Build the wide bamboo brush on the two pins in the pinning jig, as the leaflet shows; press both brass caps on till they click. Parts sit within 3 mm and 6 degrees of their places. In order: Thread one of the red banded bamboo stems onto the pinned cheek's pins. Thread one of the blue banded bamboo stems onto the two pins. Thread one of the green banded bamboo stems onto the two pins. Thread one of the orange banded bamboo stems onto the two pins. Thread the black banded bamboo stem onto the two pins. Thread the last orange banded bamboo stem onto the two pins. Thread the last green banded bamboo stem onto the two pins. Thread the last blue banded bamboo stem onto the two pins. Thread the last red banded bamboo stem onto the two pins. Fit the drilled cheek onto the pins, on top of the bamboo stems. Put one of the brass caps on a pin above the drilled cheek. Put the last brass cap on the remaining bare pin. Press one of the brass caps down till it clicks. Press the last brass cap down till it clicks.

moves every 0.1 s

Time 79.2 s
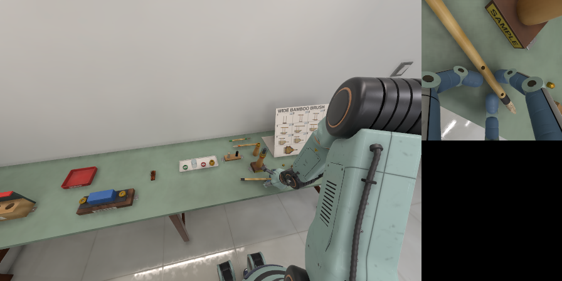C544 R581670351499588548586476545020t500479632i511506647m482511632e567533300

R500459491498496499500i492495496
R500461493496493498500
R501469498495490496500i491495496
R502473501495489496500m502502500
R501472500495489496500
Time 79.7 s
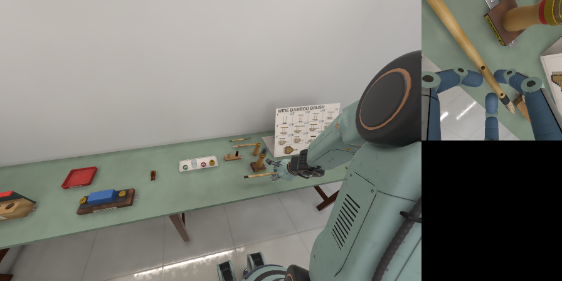C544 R581653349497590543579476557020t500479632i511506647m482510632e561521284

R500466501496486492500
R498460503497483488500
R495458507497481487500
R493458511497479487500
R494465510497478487500
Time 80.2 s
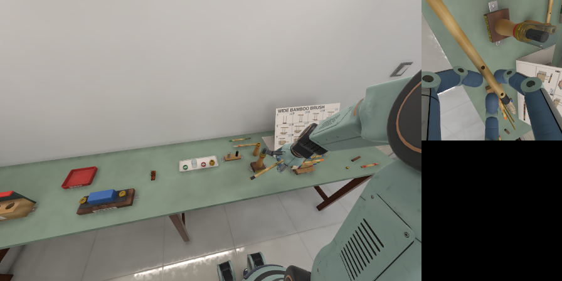C544 R580630351504593536548466581020t500479632i511506648m482511632e553514269

R497476506497479488500
R499487503498483490500
R501495501499488493500
R501499500499494497500
R500500499500498499500
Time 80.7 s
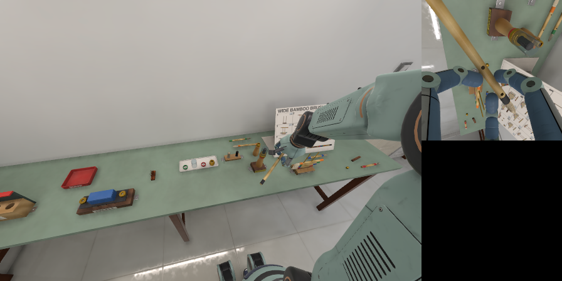C544 R579623353509593535519464591020t500479632i511506648m482511632e552513265

hold
R500500500
hold
B500499500
B500494500
B501489499
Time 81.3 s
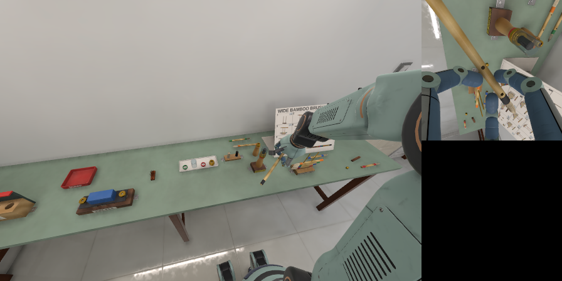C544 R580623353509593536519463591020t500479632i511506648m482511632e552513265

B501483498
B501478498
B501474498
B502471498
B502468498
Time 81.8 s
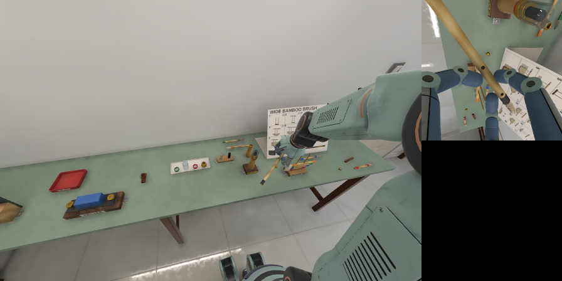C544 R579623353509593536519463591020t500479632i511506648m482511632e552513265

B502467498
B501465497
B501465497
B502465497
B502466498
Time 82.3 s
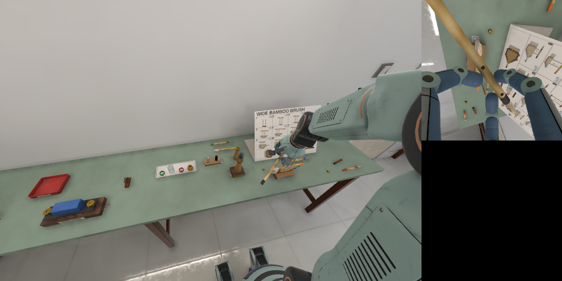C544 R579623353509593536519463591020t500479632i511506648m482511632e551513265

B502468498
B502470498
B501474498
B501479498
B501483498
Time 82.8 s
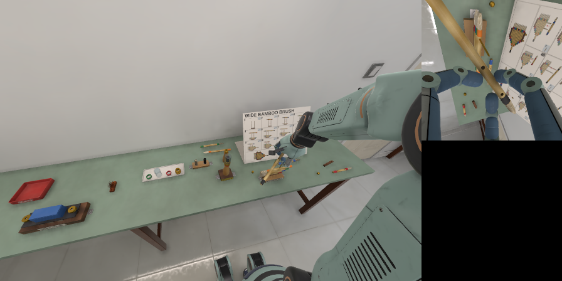C544 R579623352509593536519463591020t500479632i511506648m482511632e551513265

B501488499
B500493500
hold
hold
hold
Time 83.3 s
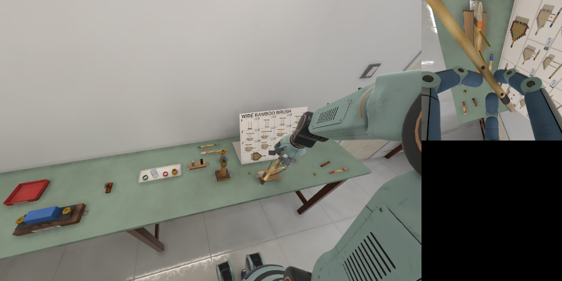C544 R579623353509593536519463591020t500479632i511506648m482511632e552513265

hold
hold
hold
hold
R499500501499496498500
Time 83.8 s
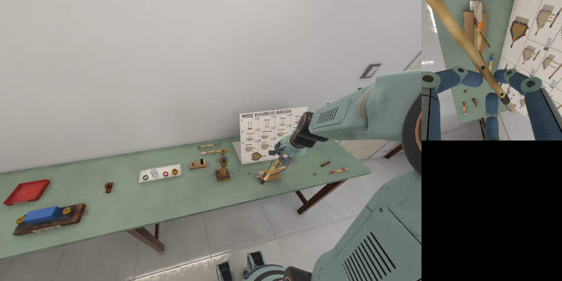C544 R579623353509593536518463591020t500479632i511506648m482511632e552513265

R499501502497491496500
R498501503495484495500
R497501504494479493500
R497502505493478492500
R497502504493477493500
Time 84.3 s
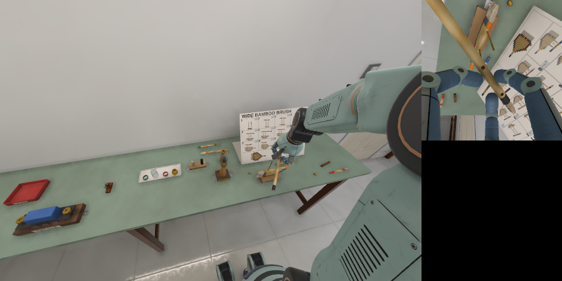C544 R578624354509595529481473595020t500479632i511506648m482511632e552514268

R497501505493476493500
R497501505492476493500
R497502504492475494500
R497502504493475495500
R497502505493476495500
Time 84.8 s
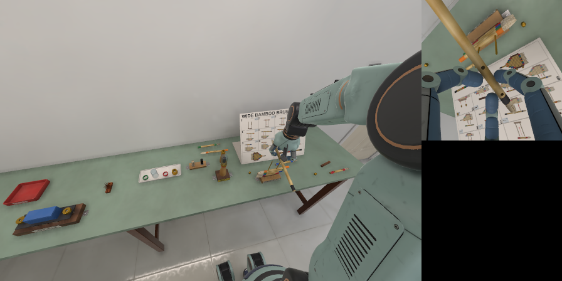C544 R576625356509598520437490577020t500479632i511506648m482511632e553516274

R497501505493476495500
R496501505493475495500
R496502504493475496500
R497502504492475497500
R497502505492475497500
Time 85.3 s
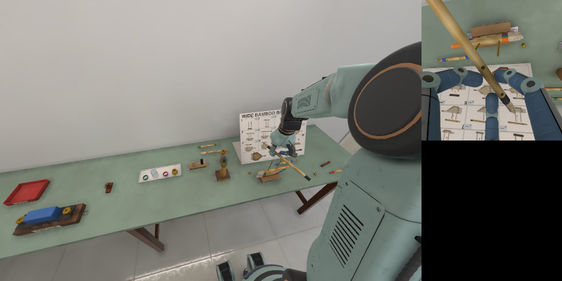C544 R575625358509599511410503544020t500479632i511506648m482511632e554518280

R497502505493476498500
R497501504493475498500
R497501504493475498500
R497502505492475499500
R497502505491475500500
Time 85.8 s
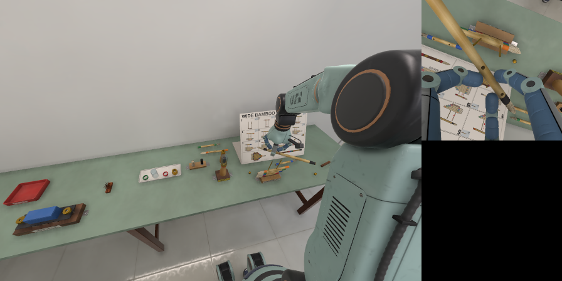C544 R573626361510600500401509492020t500479632i511506648m482511632e554521286

R497502505490476500500
R497502505489477501500
R497502505486478502500
R497502504483479503500
R497502505482481503500
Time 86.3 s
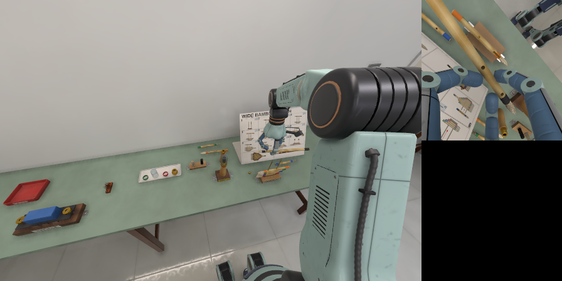C544 R571627363510597478413498450020t500479632i511506648m482511632e555529298

R498503504482484503500
R498503503482487504500
R499502503485491503500
R499501502490494502500
R499501500495497501500
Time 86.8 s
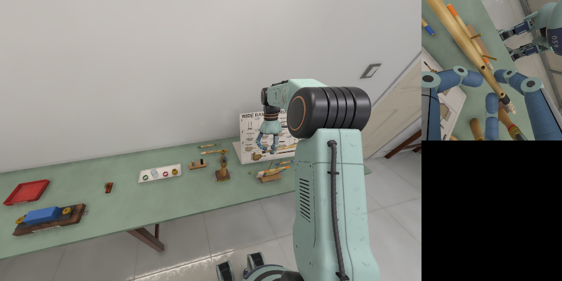C544 R570627364512589455425478438020t500479632i511506648m482511632e555541311

hold
R500500500
hold
R501500500
R506503496
R511507492
R516509489
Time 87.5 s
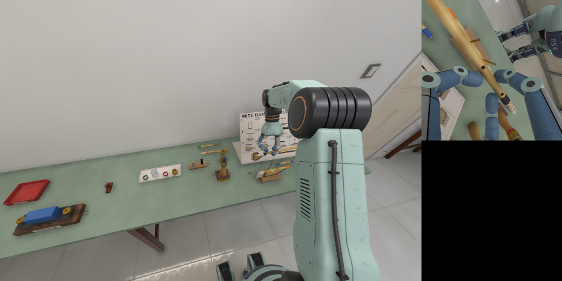C544 R573629362512588455425478437020t500479632i511506648m482511632e556541311

R518510488
R515511490
R511511493
R506510496
R502508498
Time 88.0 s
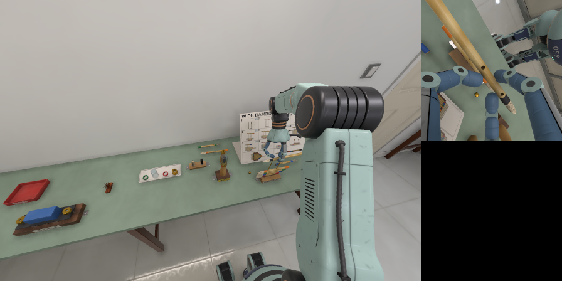C544 R580635358512588455425478438020t500479632i511506648m482511632e559540310

R500506500
R499506500
hold
hold
hold
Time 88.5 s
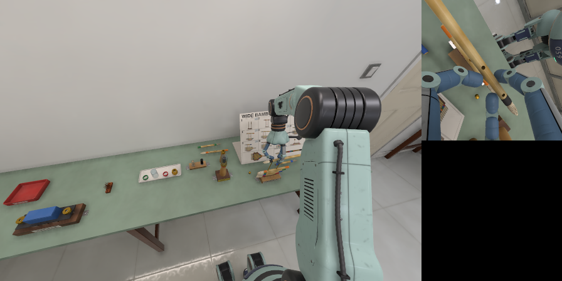C544 R580637357512588455425478438020t500479632i511506648m482511632e559541311

R500492501
R498485502499501500500
R491486505
R483491509
R482495510
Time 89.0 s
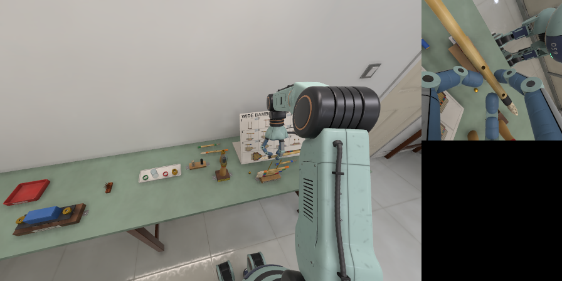C544 R576631360512588454425478438020t500479632i511506648m482511632e557541311

R485497508
R492498504
hold
hold
R507504496501500501500
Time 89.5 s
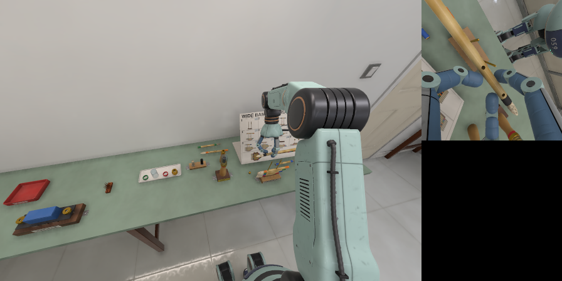C544 R572630362512588454425478438020t500479632i511506648m482511632e556542312

R514508492
R517509489501501500500
R516510490502501500500
R510511494
R504510498
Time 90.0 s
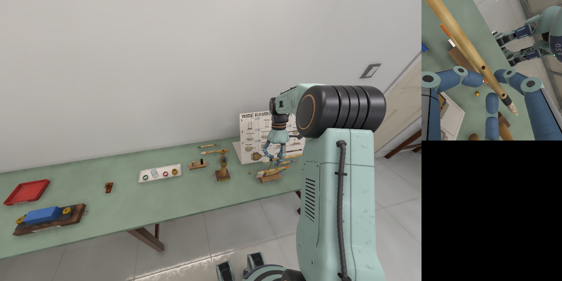C544 R579636357510589456424478439020t500479632i511506648m482511632e559540310

R501508500
R500506500
hold
R500501500
hold
hold
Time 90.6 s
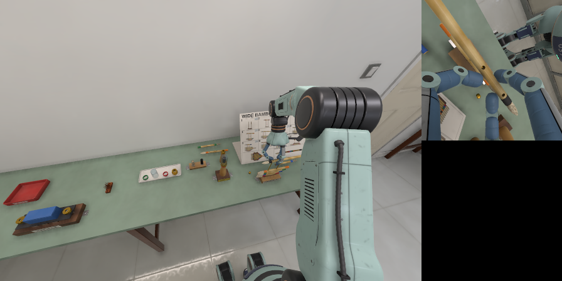C544 R579638357510589456424478439020t500479632i511506648m482511632e559541311

R500508500
R500516500
R500523500
R500527500
R499527500
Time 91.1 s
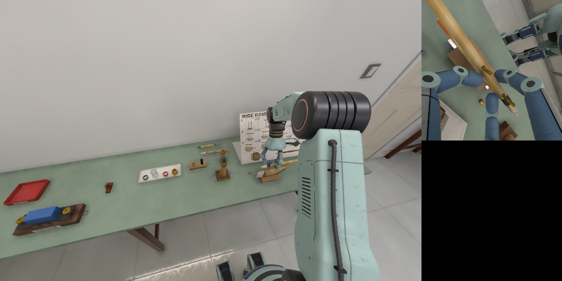C544 R579648357510589456424478439020t500479632i511506648m482511632e560545314

R499524500
R500517500
R500510499
hold
R500501500
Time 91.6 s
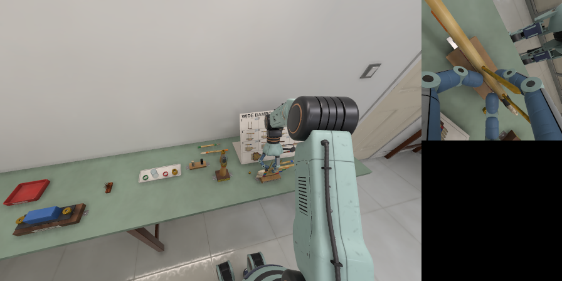C544 R579656357510589456424478439020t500479632i511506648m482511632e560549317

hold
hold
Ri506503500
hold
Ri506503499
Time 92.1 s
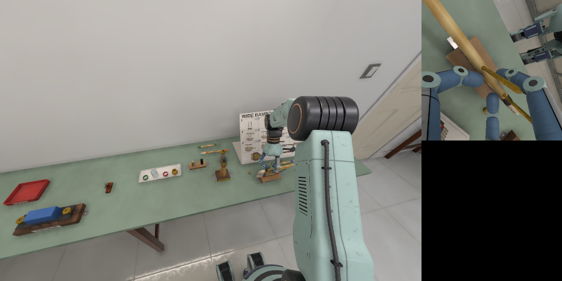C544 R579656357510589456424478438022t500479632i514508648m483512632e560549317

Ri506503499
Ri507505500
Ri506504501
Ri503502501
hold
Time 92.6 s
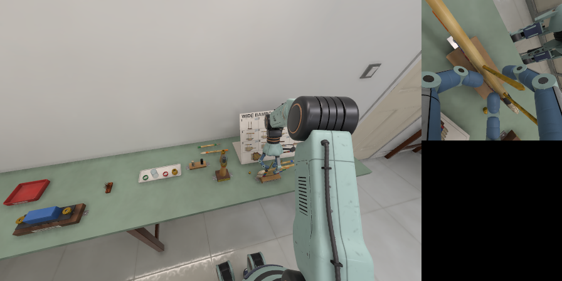C544 R579656357510589456424478438028t500479632i522512648m484512632e560549317

hold
R499493505t500498500i506504486m497499500
R497485512i506504485
R495477521m497499500
R493471528500501500500i498499495
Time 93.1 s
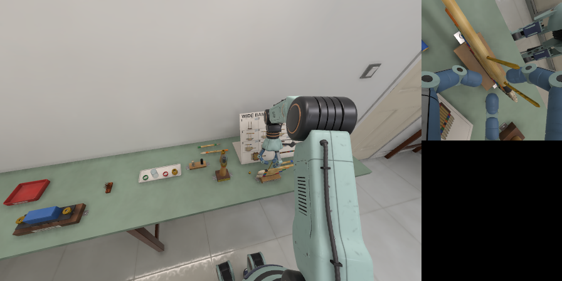C544 R578650362510589456424479438034t500477632i526515634m481511632e560549317

R488469528502504498500i494496498
R482470525505509495500
R475473518509514493500i496498500
R469477512511519492500
R467479509512521492500
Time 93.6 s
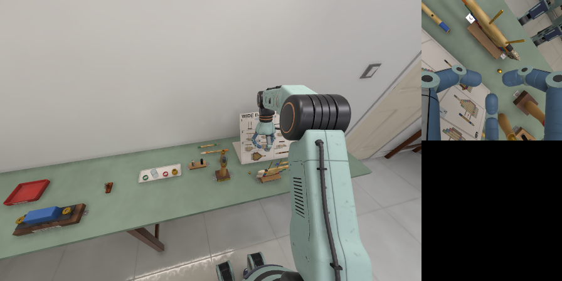C544 R566634374511593465411494454030t500477632i520512632m480511632e554546316

R468480509513521493500
R468481510513521494500
R467484510512522494500
R468491511512522495500
R469497512512523496500
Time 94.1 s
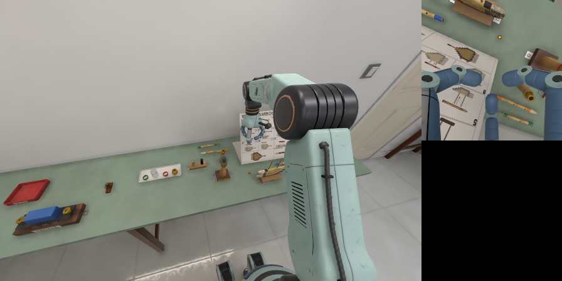C544 R549626380513598483401512494030t500477632i520512633m480511632e546539309

R470506512511523498500
R471512514510523499500
R470516518509524499500
R470518521508524500500
R469519526507525501500
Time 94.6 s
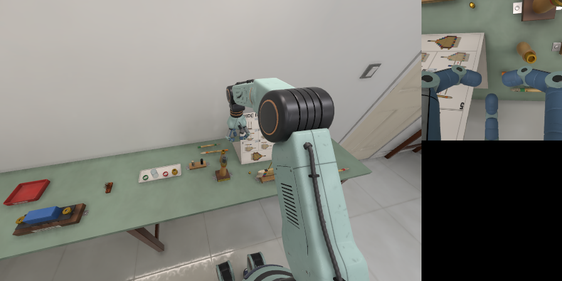C544 R532632389512599496409513540030t500477632i520512633m480511632e539543312

R469520529506525501500
R469521531505525501500
R470521532504525502500
R471521529504525503500
R472523524504525503500
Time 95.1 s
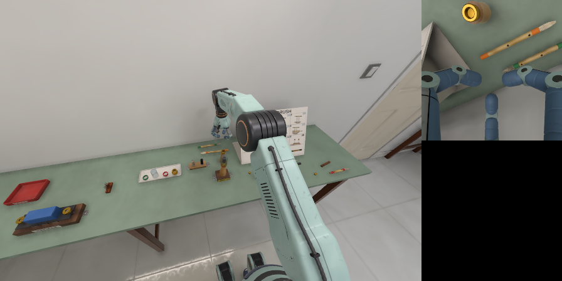C544 R515643406508600499438506579030t500477632i520512633m480511632e531565324

R477525515503524503500
R481528505502524504500
R487527497502522505500
R492523492501518504500
R495517491500513503500
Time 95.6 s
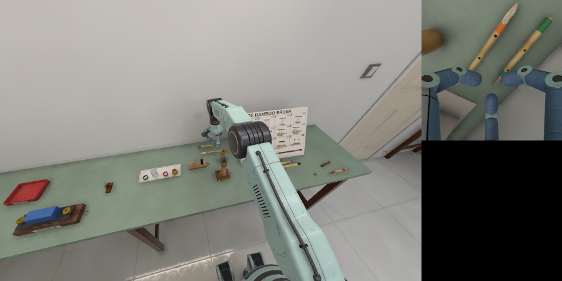C544 R505657408502600500476500597030t500477632i520512633m480511632e528575327

R497512493500508502500
R499506496500504501500
R500501499500501501500
hold
hold
